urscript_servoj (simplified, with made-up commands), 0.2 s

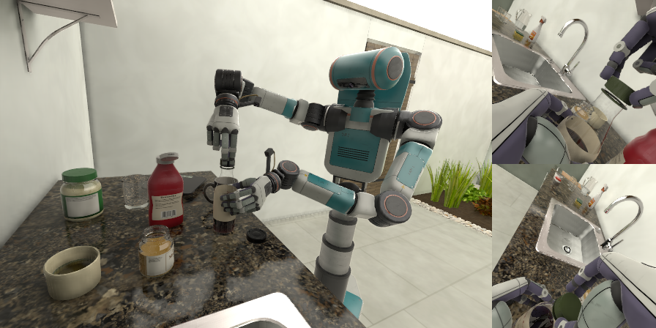R joints 116 50 -109 89 105 -53 -1, 611 -200 207, 0 0 -100, 80 60 0, 37, tips 16 20 122, 24 72 123, 7 73 123, -8 31 78, -19 33 70. L joints 47 -2 -65 87 -29 -64 147, 610 -204 106, 63 -74 -24, -76 -65 0, 55, tips 15 -11 123, 21 -82 123, 4 -81 123, -12 -81 120, -28 -78 107. Torso joints 421. Camera 1064 165 355, -80 -54 -26, -58 81 7
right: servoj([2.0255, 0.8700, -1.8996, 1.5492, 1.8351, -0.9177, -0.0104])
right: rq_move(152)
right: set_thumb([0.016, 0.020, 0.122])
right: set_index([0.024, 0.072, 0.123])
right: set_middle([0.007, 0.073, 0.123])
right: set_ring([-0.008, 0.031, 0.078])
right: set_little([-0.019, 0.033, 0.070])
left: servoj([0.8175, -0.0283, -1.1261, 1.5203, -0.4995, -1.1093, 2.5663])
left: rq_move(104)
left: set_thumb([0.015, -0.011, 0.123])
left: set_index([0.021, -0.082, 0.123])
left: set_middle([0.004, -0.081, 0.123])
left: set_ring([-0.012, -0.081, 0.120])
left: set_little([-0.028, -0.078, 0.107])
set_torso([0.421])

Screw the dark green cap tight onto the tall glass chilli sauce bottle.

right: servoj([2.0041, 0.8665, -1.8834, 1.5261, 1.8638, -0.9234, -0.0784])
right: rq_move(163)
right: set_thumb([0.015, 0.018, 0.122])
right: set_index([0.024, 0.065, 0.123])
right: set_middle([0.007, 0.068, 0.123])
right: set_ring([-0.009, 0.031, 0.077])
right: set_little([-0.018, 0.033, 0.071])
left: servoj([0.8170, -0.0270, -1.1253, 1.5211, -0.4988, -1.1080, 2.5675])
left: rq_move(145)
left: set_thumb([0.016, -0.044, 0.113])
left: set_index([0.021, -0.063, 0.121])
left: set_middle([0.004, -0.071, 0.121])
left: set_ring([-0.012, -0.075, 0.119])
left: set_little([-0.027, -0.078, 0.107])
